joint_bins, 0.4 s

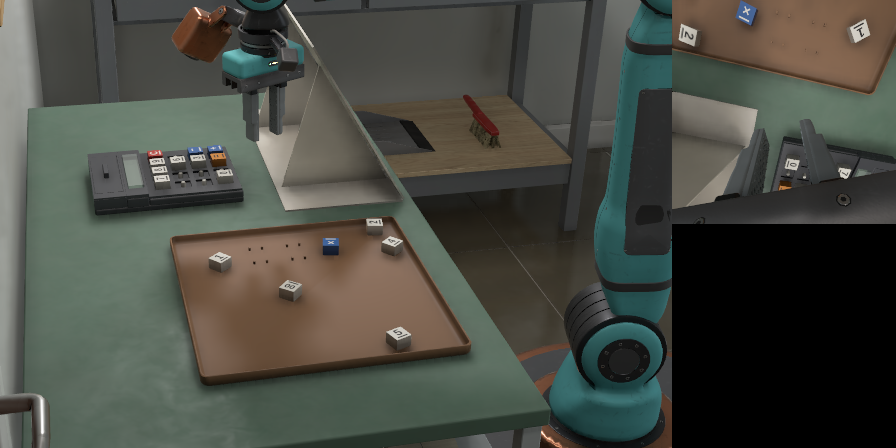R joints 12 -4 102 0 82 50, 600 -120 161, 0 -1 -100, 89 46 0, 31. Base. Camera 821 1364 791, -19 -86 -46, -98 21 2

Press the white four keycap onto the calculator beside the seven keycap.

104 104 157 128 121 120 72 128 128 128
